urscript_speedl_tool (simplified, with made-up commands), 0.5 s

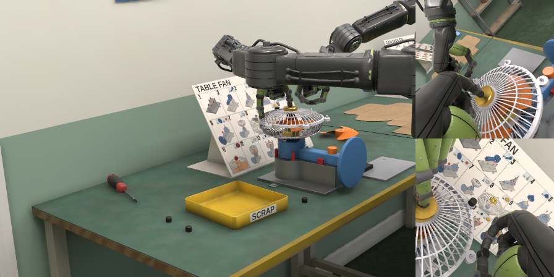R 291 360 1726, 1 100 0, -77 0 64, 3, tips 19 33 106, 21 57 109, 7 45 63, -10 43 56, -22 41 51. L 173 342 1622, 16 98 10, -87 19 -46, 55, tips 15 1 125, 15 -95 125, 7 -44 74, -10 -40 66, -22 -39 59. Base. Camera 557, -1 25 97, 100 5 0

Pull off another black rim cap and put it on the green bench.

right: speedl(in_tool([-0.115, 0.010, 0.146, 0.00, -0.01, -0.68]), a=5)
right: rq_move(255)
right: set_thumb([0.000, -0.010, 0.004])
right: set_index([-0.001, 0.008, 0.004])
right: set_middle([0.000, 0.000, 0.000])
right: set_ring([0.000, 0.000, -0.002])
right: set_little([0.000, 0.000, 0.000])
left: speedl(in_tool([-0.001, -0.003, 0.000, 0.00, 0.00, 0.00]), a=5)
left: rq_move(151)
left: set_thumb([0.000, 0.000, 0.000])
left: set_index([0.000, 0.000, 0.000])
left: set_middle([0.000, 0.000, 0.000])
left: set_ring([0.000, 0.000, 0.000])
left: set_little([0.000, 0.000, 0.000])
set_base([0.000, 0.000, 0.000])
